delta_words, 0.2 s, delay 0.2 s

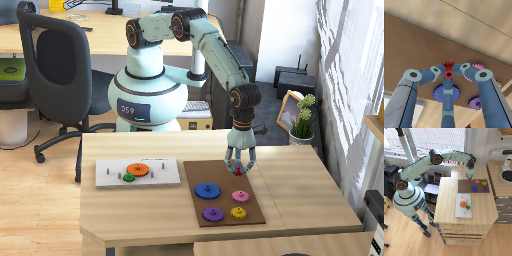R 208 974 1454, 2 100 -4, 2 -4 -100, 14, tips 0 -13 147, 13 8 146, -13 8 147. Base. Camera 1042, 3 50 87, 100 -6 0

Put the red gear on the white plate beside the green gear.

R left 88 up 20 near 3 cw 5 close 13t500508496i490494495m513493492 B500500500
